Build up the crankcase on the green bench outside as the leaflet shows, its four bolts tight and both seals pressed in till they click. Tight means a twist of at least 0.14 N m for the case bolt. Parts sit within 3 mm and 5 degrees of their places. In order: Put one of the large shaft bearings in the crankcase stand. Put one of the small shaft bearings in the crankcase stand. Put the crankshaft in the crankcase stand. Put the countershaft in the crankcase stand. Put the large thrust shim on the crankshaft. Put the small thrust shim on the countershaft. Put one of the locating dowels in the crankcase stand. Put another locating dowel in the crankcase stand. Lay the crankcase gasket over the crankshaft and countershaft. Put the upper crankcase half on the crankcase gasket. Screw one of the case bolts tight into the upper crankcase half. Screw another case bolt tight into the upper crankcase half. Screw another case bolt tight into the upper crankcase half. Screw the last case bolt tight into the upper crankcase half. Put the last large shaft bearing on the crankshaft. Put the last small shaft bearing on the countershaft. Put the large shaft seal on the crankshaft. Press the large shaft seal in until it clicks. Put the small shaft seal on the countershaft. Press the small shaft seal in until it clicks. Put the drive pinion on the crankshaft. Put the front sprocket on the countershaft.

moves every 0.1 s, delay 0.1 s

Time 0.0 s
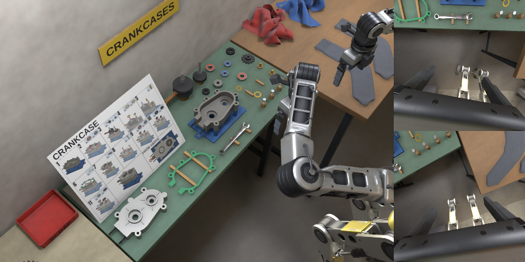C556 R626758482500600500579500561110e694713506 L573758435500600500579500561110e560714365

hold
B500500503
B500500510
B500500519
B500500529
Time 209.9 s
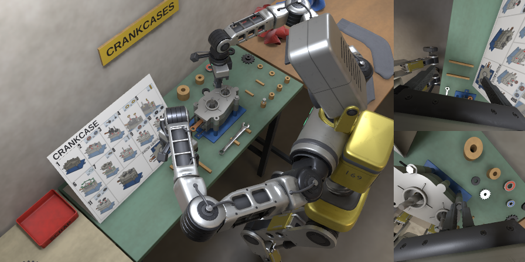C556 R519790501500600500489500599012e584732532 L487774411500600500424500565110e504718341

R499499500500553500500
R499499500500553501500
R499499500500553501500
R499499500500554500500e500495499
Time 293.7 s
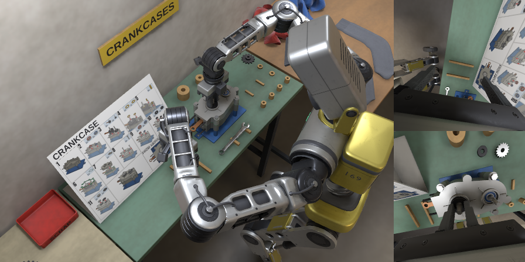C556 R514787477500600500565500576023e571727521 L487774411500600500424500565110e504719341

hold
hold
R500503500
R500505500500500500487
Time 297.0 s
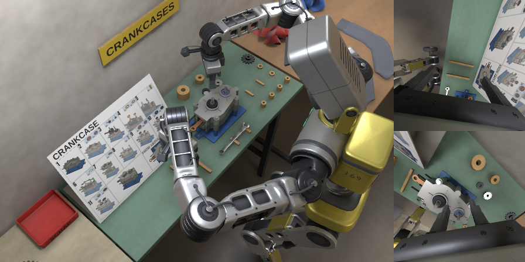C556 R512778494500600499475501597046e576726525 L487774411500600500424500565110e504719341

R497515529500463500500
R496516529500463500500
R496517528500463501500
R497519526500463501500e505509505
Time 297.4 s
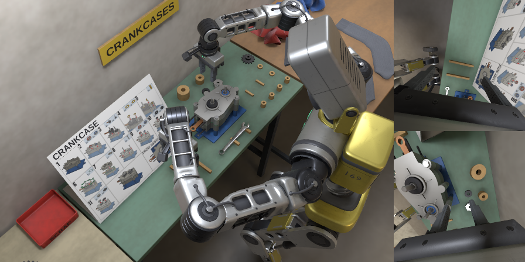C556 R510785507500600500427501569046e578732528 L487774411500600500424500565110e504719341

R498524522501463500500e503509503
R498528516501463500500e499512501
R499532508500463500500
R499532503500463500500
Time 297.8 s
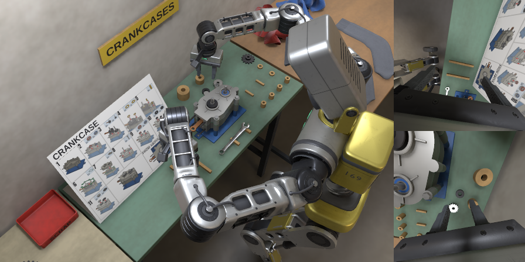C556 R509796515500600500402500520046e579737529 L487774411500600500424500565110e504719341

R500532501500464500500
R500530500500466501500
R500523500500474501500
R500514500500484500500
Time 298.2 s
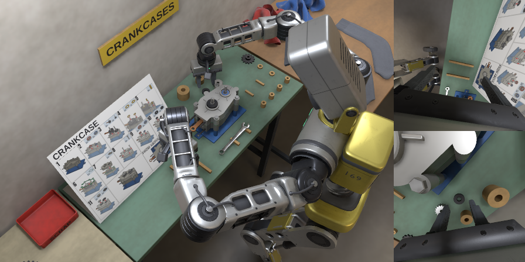C556 R509809516500600500405500468046e579745529 L487774411500600500424500565110e504719341

R500507499500492500500
hold
R500500500
hold
hold
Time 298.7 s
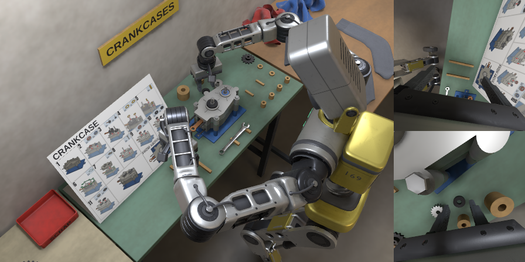C556 R509812516500600500409500458046e579747529 L487774411500600500424500565110e504719341

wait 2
R500503500
R500506501e498500499
R500510501e499502499
R500512500e499504499
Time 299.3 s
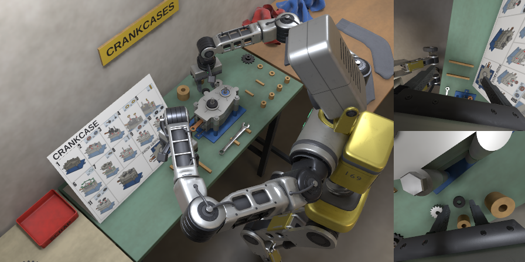C556 R509813516500600500409500459046e579747529 L487774411500600500424500565110e504719341

R501512500
R500508500
hold
R500501500
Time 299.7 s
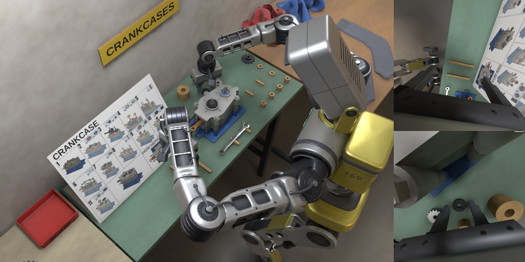C556 R509818516500600500409500459046e579749528 L487774411500600500424500565110e504719341

R500500500500500500476
hold
hold
hold
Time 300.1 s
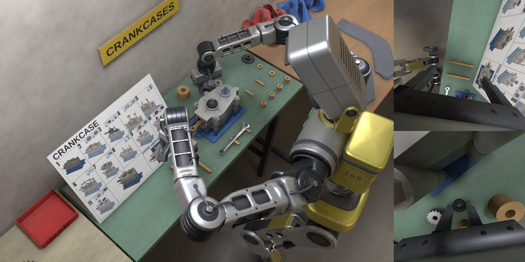C556 R509818516500600500409500459031e579749528 L487774411500600500424500565110e504719341

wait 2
R500495500
R500487500
R501476498
R503467496
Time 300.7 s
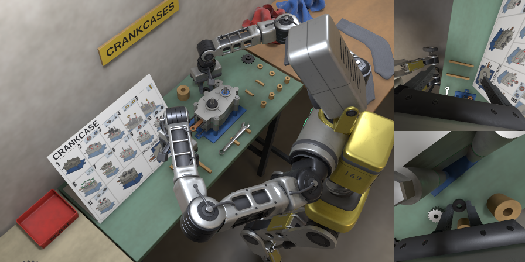C556 R509815516500600500409500459030e579748529 L487774411500600500424500565110e504719341

R506458492
R509453487e506476504
R512452483e506473503
R514454480
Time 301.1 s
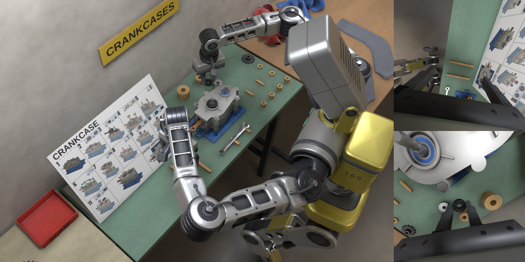C556 R511798512500600500409500459030e581739531 L487774411500600500424500565110e504719341

R517458475
R519462472
R520469471
R519477471
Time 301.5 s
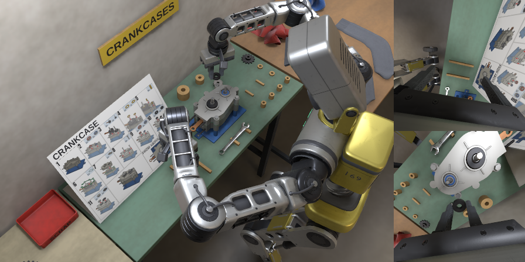C556 R519779502500600500409500459030e584730532 L487774411500600500424500565110e504719341

R515495477
R510510485
R505516493
R502513498
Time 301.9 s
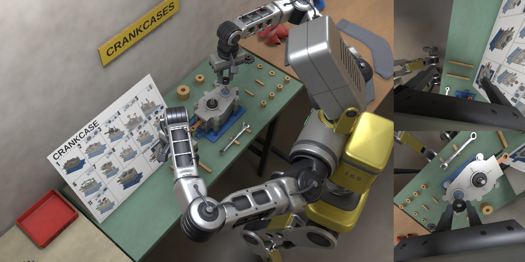C556 R526776492500600500409500459030e585729532 L487774411500600500424500565110e504719341

R500507500
R500502500
hold
R500500500
hold
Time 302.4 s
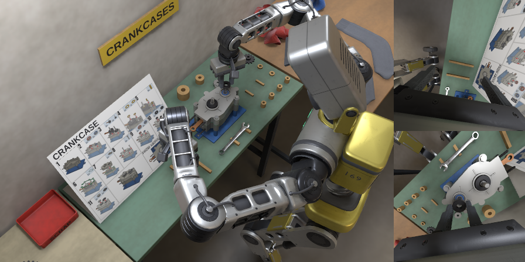C556 R526779491500600500409500459030e585730532 L487774411500600500424500565110e504719341

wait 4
R500501500
R499502500
R499506500e500498500
R500510500
R501511500
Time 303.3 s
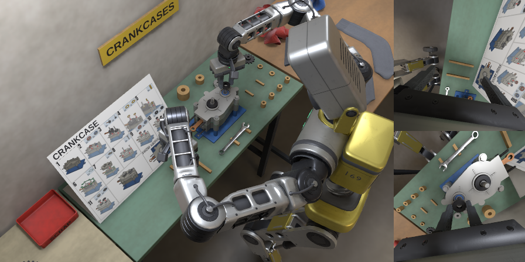C556 R526780491500600500409500459030e585730532 L487774411500600500424500565110e504719341

R500512500
R500510500
R500508500
R500506500
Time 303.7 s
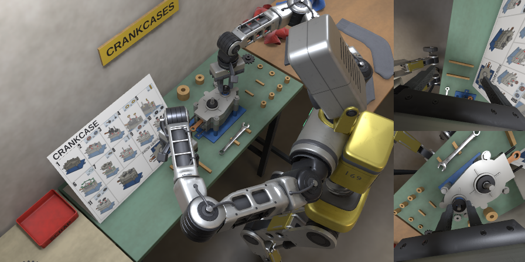C556 R526785491500600500409500459030e585732533 L487774411500600500424500565110e504719341

R500506500
R500506500
R500505500
hold
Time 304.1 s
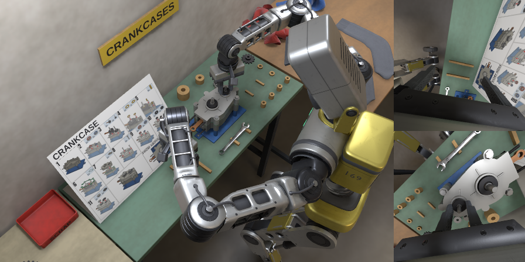C556 R526788491500600500409500459030e585733533 L487774411500600500424500565110e504719341

hold
R500501500500500500510
R500501500500500500507
hold
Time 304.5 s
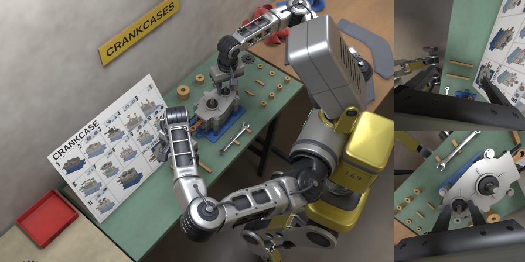C556 R526789491500600500409500459040e585734533 L487774411500600500424500565110e504719341

hold
hold
R500498500
R500496500
R500495500
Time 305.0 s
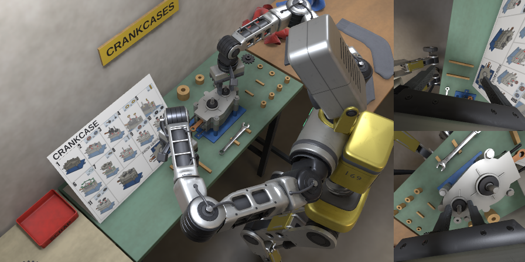C556 R526788491500600500409500459037e585734533 L487774411500600500424500565110e504719341

R500495500
hold
hold
R500500500500500500479
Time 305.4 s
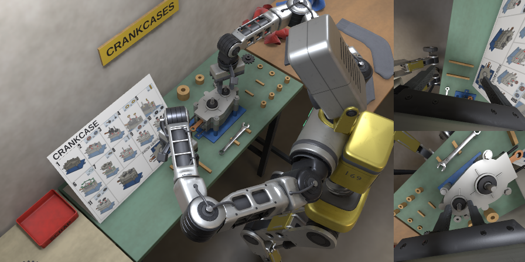C556 R526787491500600500409500459037e585733533 L487774411500600500424500565110e504719341

hold
hold
hold
R500501500
R500503500
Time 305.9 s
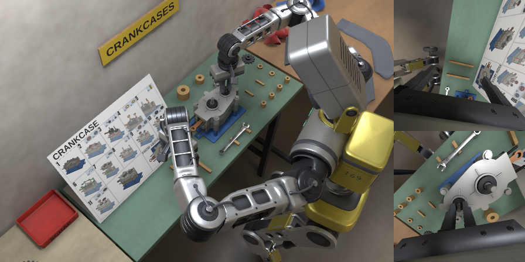C556 R526787491500600500409500459016e585733533 L487774411500600500424500565110e504719341

R500506500
R500509500
R500511500
R500514500
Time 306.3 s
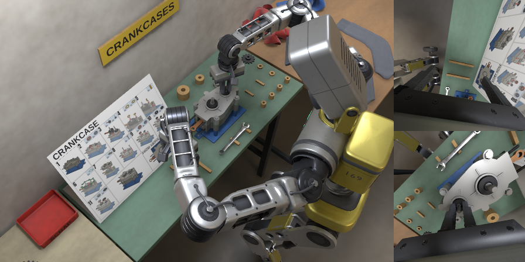C556 R526787491499600500409499459016e585734533 L487774411500600500424500565110e504719341

R500516500500500499500
R500516500
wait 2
R500512500
R500507500
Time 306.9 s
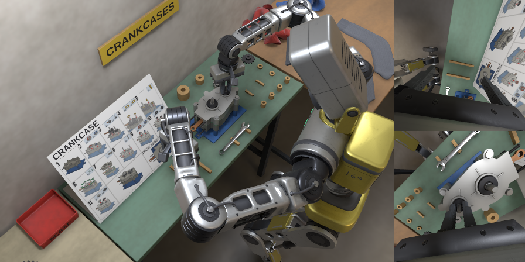C556 R526788491499600500409499459017e585734533 L487774411500600500424500565110e504719341

R500503500
R500499500500500500521
R500498500
hold
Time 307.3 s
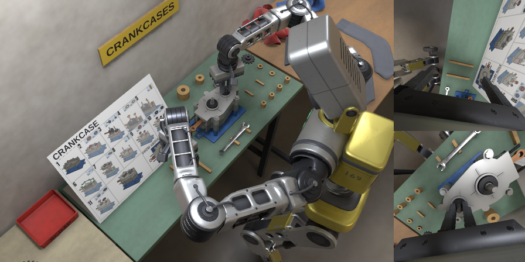C556 R526788491500600500409500459028e585734533 L487774411500600500424500565110e504719341

R500499500
R500500500
R500503500
R500505500500500500487
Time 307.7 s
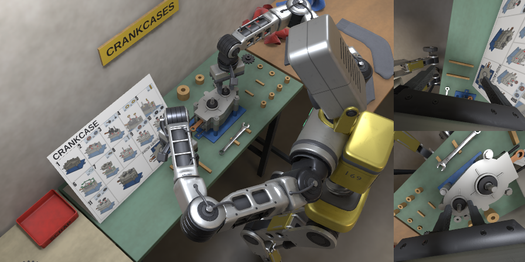C556 R526787491500600500409500459038e585734533 L487774411500600500424500565110e504719341

R500504500
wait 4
R500500500
R500499500
R500498500
hold
hold
R500498500500500500510
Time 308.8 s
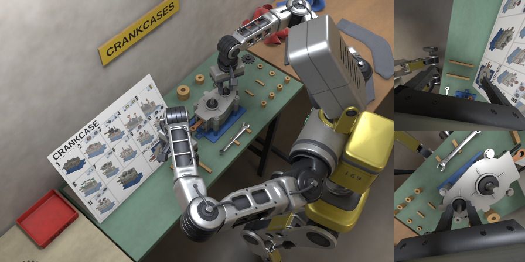C556 R526788491500600500409500459031e585734533 L487774411500600500424500565110e504719341

R500498500500500500507
hold
hold
hold
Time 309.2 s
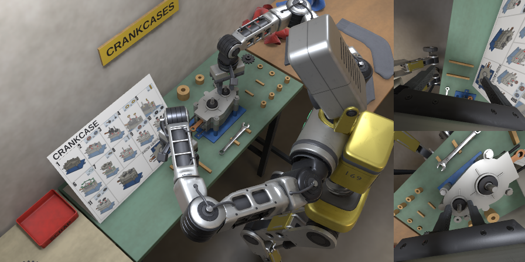C556 R526788491500600500409500459038e585734533 L487774411500600500424500565110e504719341

hold
R500496500
R500489500
R500480501500501500500e500488498
R499476503500502500500e502487499
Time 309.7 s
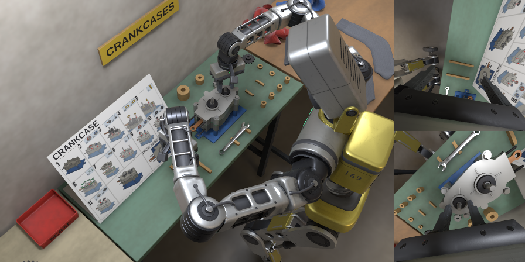C556 R526784492500600500409500459038e585733533 L487774411500600500424500565110e504719341

R498485512500503500500e504493501
R497498523500505500512e509500505
R496512533500507500500e511506507
R495522538500507500500
